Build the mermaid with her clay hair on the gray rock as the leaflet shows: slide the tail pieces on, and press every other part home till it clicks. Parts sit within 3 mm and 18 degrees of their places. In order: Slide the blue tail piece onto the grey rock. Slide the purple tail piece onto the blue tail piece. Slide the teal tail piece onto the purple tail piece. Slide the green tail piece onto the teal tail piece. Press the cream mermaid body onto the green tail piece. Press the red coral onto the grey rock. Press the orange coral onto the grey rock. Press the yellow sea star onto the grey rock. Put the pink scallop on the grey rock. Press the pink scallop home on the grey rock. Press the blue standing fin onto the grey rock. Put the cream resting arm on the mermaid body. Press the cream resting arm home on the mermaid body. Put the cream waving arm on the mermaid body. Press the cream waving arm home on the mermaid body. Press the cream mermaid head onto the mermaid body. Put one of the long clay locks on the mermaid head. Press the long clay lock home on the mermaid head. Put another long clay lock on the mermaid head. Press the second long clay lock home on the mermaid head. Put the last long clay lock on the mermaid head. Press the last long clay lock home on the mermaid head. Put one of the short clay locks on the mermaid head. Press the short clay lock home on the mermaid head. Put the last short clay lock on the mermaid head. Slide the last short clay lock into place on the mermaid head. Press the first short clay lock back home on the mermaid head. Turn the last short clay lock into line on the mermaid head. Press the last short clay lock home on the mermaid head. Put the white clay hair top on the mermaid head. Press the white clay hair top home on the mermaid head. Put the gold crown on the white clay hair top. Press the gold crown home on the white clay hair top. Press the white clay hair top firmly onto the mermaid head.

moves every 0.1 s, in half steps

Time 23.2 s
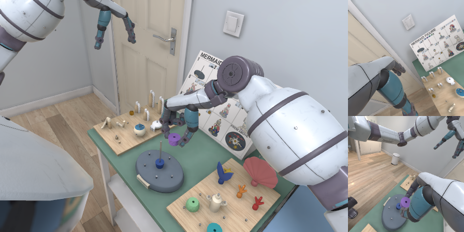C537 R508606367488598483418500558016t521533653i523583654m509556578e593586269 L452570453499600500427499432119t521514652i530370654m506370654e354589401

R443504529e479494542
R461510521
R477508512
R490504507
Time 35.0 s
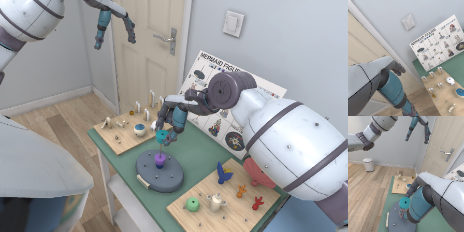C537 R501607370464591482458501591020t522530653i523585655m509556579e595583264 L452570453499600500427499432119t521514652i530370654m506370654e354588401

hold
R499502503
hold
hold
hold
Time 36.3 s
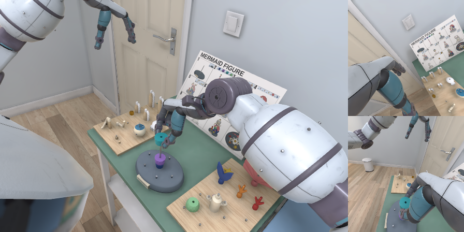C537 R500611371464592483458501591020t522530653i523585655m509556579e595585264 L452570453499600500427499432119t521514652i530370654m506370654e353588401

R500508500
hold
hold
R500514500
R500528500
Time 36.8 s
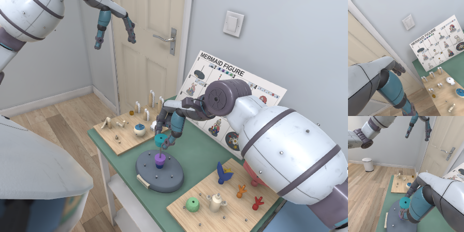C537 R500613371464592483458501591020t522530653i523585655m509556579e595586264 L452570453499600500427499432119t521514652i530370654m506370654e354588401

R500538500e503516492
R501538502
R500540500
R500538500
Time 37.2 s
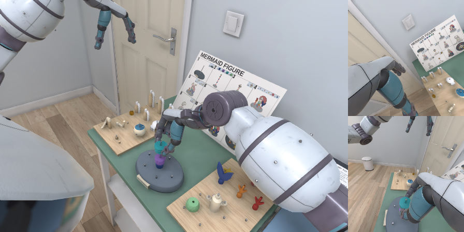C537 R500621371464592483458501591020t522530653i523585655m509556579e595590263 L452570453499600500427499432119t521514652i530370654m506370654e354588401

R500536500
R500532500
R500524500
R500514500
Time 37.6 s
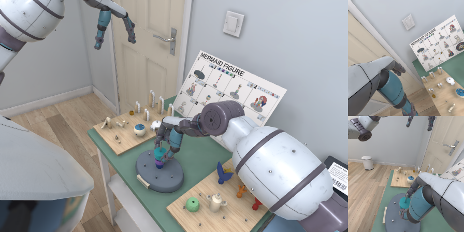C537 R501627371464592483458501591020t522530653i523584655m509556579e595594263 L452570453499600500427499432119t521514652i530370654m506370654e354588401

R500506500
R500502500
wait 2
Rt501505499i501495499
R500498500t500499500i500499500
Ri500501500
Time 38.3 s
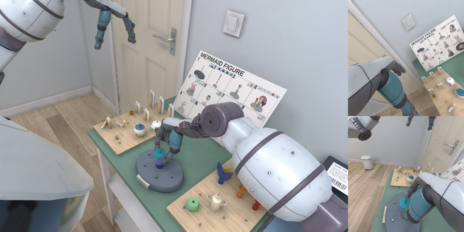C537 R501628371464592483458501591021t522529653i523585655m509556579e595595263 L452570453499600500427499432119t521514652i530370654m506370654e354588401

R500496500
R500486500t500499500i500501500
R500474500i500501500e503480501
R500454500502500499500t500495500i499505500m500500501e502466504
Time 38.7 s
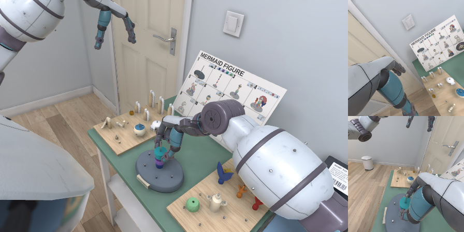C537 R501625371464592483458500591024t521527653i522587655m509556579e595593263 L452570453499600500427499432119t521514652i530370654m506370654e354588401

R503436497503500497500t500492500i499510500m500499506
R513418484504500494500m500498509
R527416467503500492500m500498509
R546444445505500491500m500500507e521460443
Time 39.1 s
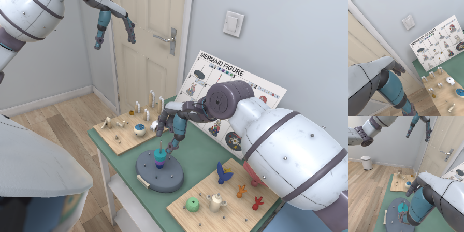C537 R503610368467593485458500591035t521520653i521596655m509554587e596584260 L452570453499600500427499432119t521514652i530370654m506370654e353588401

R561480430505500491500m500501505e527482416
R565524424504500489500e528506403
R560554426504498489500m500500502e522524405
R550576435502498490500e518534410
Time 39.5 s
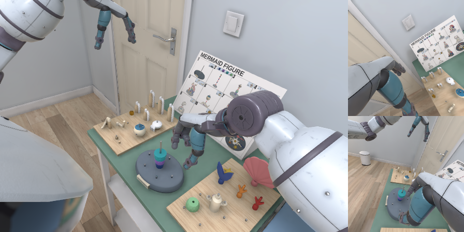C537 R516613353474596489458499591036t521519653i521597655m509555592e602584241 L452570452499600500427500432119t521514652i530370654m506370654e353588401

R545584443502500490500e512538416
R536586452503500492500e506538428
R529586457502498495500e503536436
R523574466500498496500
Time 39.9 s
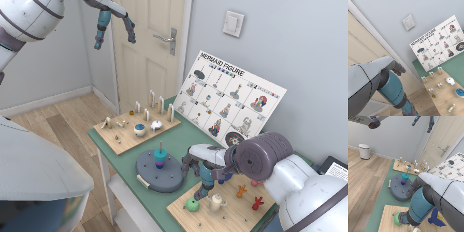C537 R524630343479598492458499591036t521519653i521597655m509554593e603592225 L452570452499600500427499432119t521514652i530370654m506370654e354588401

R517558478501500497500
R510540487
R506524493
hold
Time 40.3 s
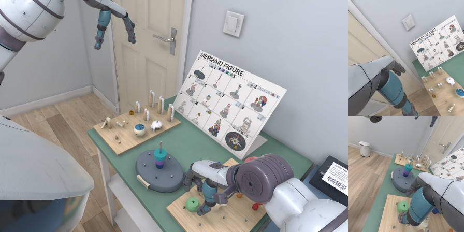C537 R527639339480598492458499591036t521519653i521597655m509554593e603596220 L452570453499600500427499432119t521514652i530370654m506370654e354588401

R502502499
hold
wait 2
R500508500
R500516500
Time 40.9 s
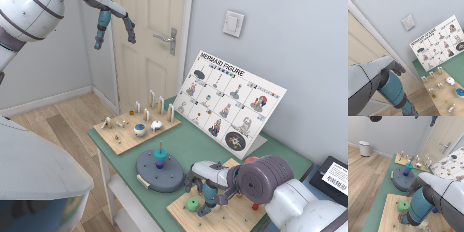C537 R527640339481598492458499591036t521519653i521597655m509554593e603596220 L452570453499600500427499432119t521514652i530370654m506370654e354588401

R500520500
R500518500
hold
R500504500
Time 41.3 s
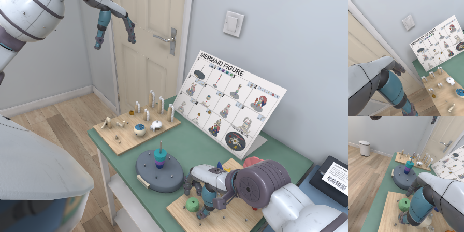C537 R527644339480598492458499591036t521519653i521597655m509554593e602598219 L452570453499600500427499432119t521514652i530370654m506370654e354588401

hold
hold
Rt500503501i500496500
Rt500505501i500494500
Rt500505500
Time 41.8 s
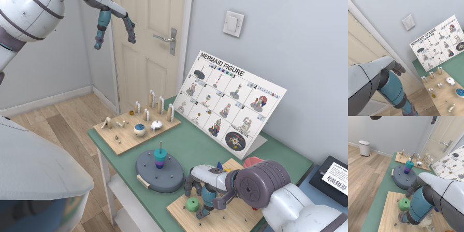C537 R527644339481598492458499591031t521522654i522592655m509554593e602598219 L452570453499600500427499432119t521514652i530370654m506370654e354588401

Rt500505500i501494500
Rt500505500i501494500
Rt500504500i501494500
Rt500505500i501494500
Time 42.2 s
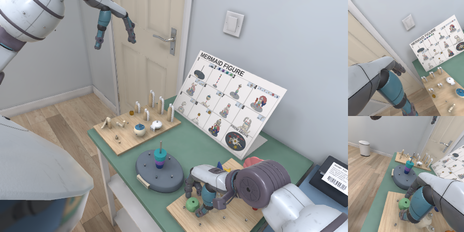C537 R527644339481598492458499591023t522527654i523586655m509554593e602598219 L452570453499600500427499432119t521514652i530370654m506370654e354588401

Rt500505500i500494500
Rt500500499i500499500
Rt500504499i500496499m500500499
Rt500508498i501492498m500500496
Rt501511498i502489497
R500492500m500500496
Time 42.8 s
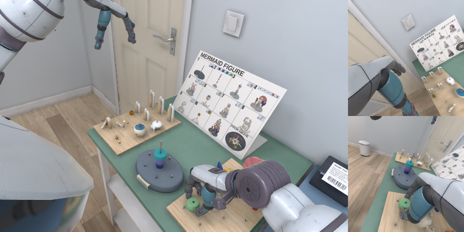C537 R527644339480598492458499591020t521528653i523583655m509554590e602598219 L452570453499600500427499432119t521514652i530370654m506370654e354588401

R500480500t501511498i501489498m500500496
R495466509i501490498m500500496
R487454521m500500496e503472532
R477442534m500500496
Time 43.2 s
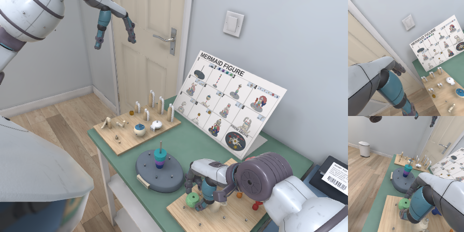C537 R526638341480598492458499591020t522529653i523583655m509554585e603595222 L452570452499600500427499432119t521514652i530370654m506370654e354588401

R470428546
R464422553m500500496
R460418554e493454579
R458418553e490450578
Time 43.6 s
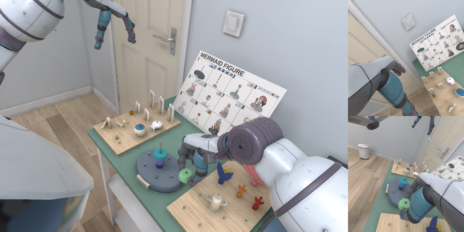C537 R519622351481598492458499591020t522529653i523583655m509555580e602587237 L452570453499600500427499432119t521514652i530370654m506370654e354588401

R453420553502502499500m500501498e486450578
R449430554e480454580
R444444557e477462582
R445468554e477476573
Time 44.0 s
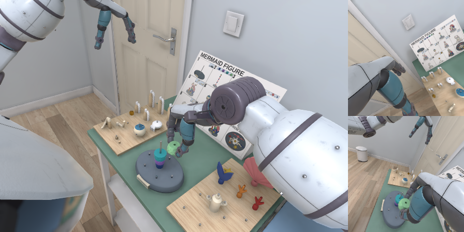C537 R509607363481598492458499591020t522529653i523583655m509555579e599578254 L452570452499600500427499432119t521514652i530370654m506370654e354588401

R453492547e480490559
R467506534
R480510519
R489506509
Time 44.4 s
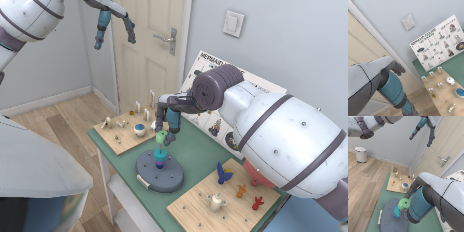C537 R501607370481598492458499591020t522529653i523583655m509555579e595576264 L452570453499600500427499432119t521514652i530370654m506370654e354588401

hold
hold
R500500500
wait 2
R501502502
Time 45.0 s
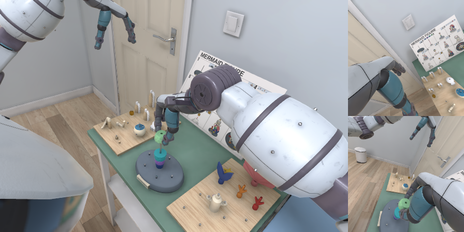C537 R500607371481598493459498591020t522529653i523583655m509555579e595577265 L452570453499600500427499432119t521514652i530370654m506370654e353588401

R501506502
R499510503
R498512501
R500510500
